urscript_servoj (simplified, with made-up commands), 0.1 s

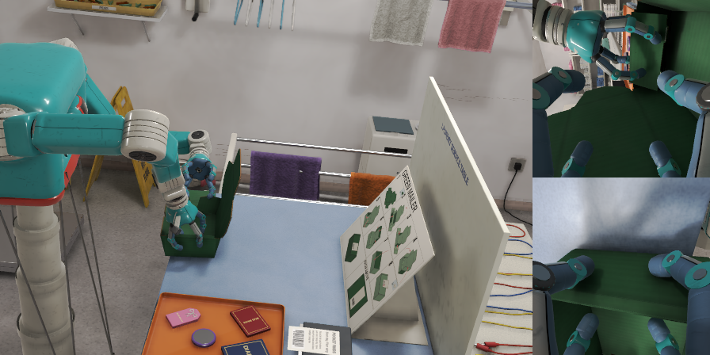R joints 98 35 -121 108 63 -40 -23, 442 -116 53, 29 11 -95, -64 76 -10, 67, tips 0 -37 123, 38 0 123, 0 44 124, -37 0 123. L joints 23 15 -14 82 98 -72 -32, 456 53 117, 2 -99 -15, -71 9 -70, 78, tips 0 46 123, 46 0 123, 0 -46 123, -45 0 123. Torso joints 560. Base. Camera 481 -1591 1087, 9 87 -49, 99 -5 9
right: servoj([1.7056, 0.6149, -2.1053, 1.8838, 1.0918, -0.6911, -0.4029])
right: rq_move(119)
right: set_thumb([0.000, -0.037, 0.123])
right: set_index([0.038, 0.000, 0.123])
right: set_middle([0.000, 0.044, 0.124])
right: set_ring([-0.037, 0.000, 0.123])
left: servoj([0.3953, 0.2597, -0.2451, 1.4371, 1.7055, -1.2646, -0.5559])
left: rq_move(97)
left: set_thumb([0.000, 0.046, 0.123])
left: set_index([0.046, 0.000, 0.123])
left: set_middle([0.000, -0.046, 0.123])
left: set_ring([-0.045, 0.000, 0.123])
set_torso([0.560])
set_base([0.000, 0.000, 0.0000])

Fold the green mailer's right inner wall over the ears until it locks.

right: servoj([1.7041, 0.6203, -2.1223, 1.8466, 1.2045, -0.6287, -0.5246])
right: rq_move(125)
right: set_middle([0.000, 0.041, 0.123])
right: set_ring([-0.038, 0.000, 0.123])
left: servoj([0.4016, 0.2603, -0.2446, 1.4219, 1.7108, -1.2649, -0.5170])
left: rq_move(96)
set_base([0.000, 0.000, 0.0002])
